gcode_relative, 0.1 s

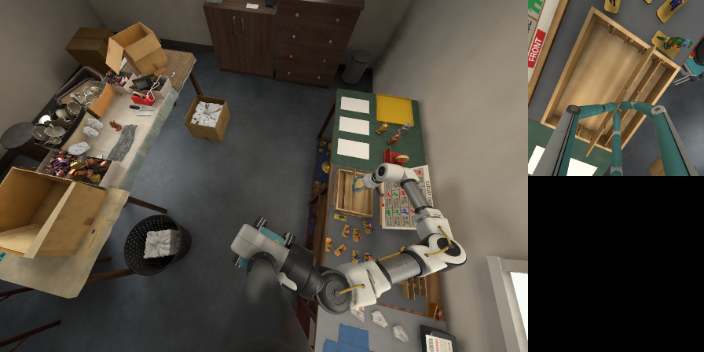R 591 -303 96, 0 7 -100, -30 95 7, 3, tips 0 -5 199, 7 6 200, -7 6 200. Base. Head 30 69. Camera 39 18 1137, 31 19 -93, 50 -87 -1

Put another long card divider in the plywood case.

G91 G1 X-0.9 Y0.0 Z-6.8 A0.0 B0.0 C0.0 S0.0
